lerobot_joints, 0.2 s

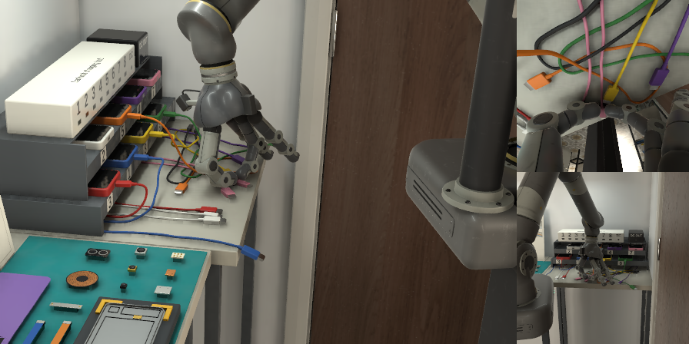R joints -60 34 -3 104 -14 64 88, 317 410 856, -13 -17 -98, 65 -76 5, 6, tips 0 -16 158, 30 120 161, 0 13 160, -30 120 161. Torso joints 708. Base. Camera -944 607 1415, 90 -17 -39, -17 -99 4
{"j1.pos": -59.8, "j2.pos": 34.2, "j3.pos": -2.9, "j4.pos": 103.8, "j5.pos": -14.4, "j6.pos": 63.7, "j7.pos": 87.6, "grip.pos": 4, "thumb_x.pos": 0.0, "thumb_y.pos": -15.9, "thumb_z.pos": 157.8, "index_x.pos": 30.3, "index_y.pos": 119.9, "index_z.pos": 161.4, "middle_x.pos": 0.0, "middle_y.pos": 12.9, "middle_z.pos": 159.9, "ring_x.pos": -30.3, "ring_y.pos": 120.1, "ring_z.pos": 161.1, "t1.pos": 708.2, "forward.pos": 0.0, "left.pos": 0.0, "turn_left.pos": 0.0}

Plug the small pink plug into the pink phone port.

{"j1.pos": -59.8, "j2.pos": 33.9, "j3.pos": -2.9, "j4.pos": 103.8, "j5.pos": -14.6, "j6.pos": 64.2, "j7.pos": 87.5, "grip.pos": 0, "thumb_x.pos": 0.0, "thumb_y.pos": -12.0, "thumb_z.pos": 155.7, "index_x.pos": 30.3, "index_y.pos": 118.8, "index_z.pos": 161.8, "middle_x.pos": 0.0, "middle_y.pos": 5.4, "middle_z.pos": 156.4, "ring_x.pos": -30.3, "ring_y.pos": 118.4, "ring_z.pos": 162.3, "t1.pos": 708.2, "forward.pos": 0.1, "left.pos": 0.0, "turn_left.pos": 0.0}
